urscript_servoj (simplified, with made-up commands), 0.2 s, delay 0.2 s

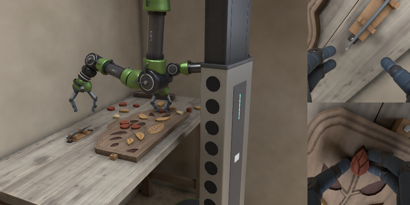R joints -26 -28 115 12 -47 161, 312 -88 32, 1 0 -100, -76 -65 -1, 24, tips 0 -21 145, 12 21 146, -12 21 146. L joints 3 -3 107 -28 -75 -135, 489 294 111, 0 1 -100, 68 74 1, 67, tips 0 43 145, 12 -42 147, -12 -42 147. Torso joints 730. Base. Camera -679 1157 560, 61 -73 -29, -77 -63 -3
right: servoj([-0.4588, -0.4914, 2.0003, 0.2070, -0.8289, 2.8089])
right: rq_move(206)
right: set_thumb([0.000, -0.021, 0.145])
right: set_index([0.012, 0.021, 0.146])
right: set_middle([-0.012, 0.021, 0.146])
left: servoj([0.0531, -0.0491, 1.8715, -0.4891, -1.3088, -2.3649])
left: rq_move(119)
left: set_thumb([0.000, 0.043, 0.145])
left: set_index([0.012, -0.042, 0.147])
left: set_middle([-0.012, -0.042, 0.147])
set_torso([0.730])
set_base([0.000, 0.000, 0.0000])

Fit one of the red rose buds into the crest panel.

right: servoj([-0.4482, -0.4994, 2.0872, 0.2019, -0.9093, 2.8161])
right: rq_move(118)
right: set_thumb([0.000, -0.045, 0.145])
right: set_index([0.012, 0.045, 0.146])
right: set_middle([-0.012, 0.044, 0.146])
left: servoj([-0.2370, 0.1236, 1.6651, -0.5368, -1.3284, -2.2567])
left: rq_move(120)
set_base([0.000, 0.000, -0.0002])
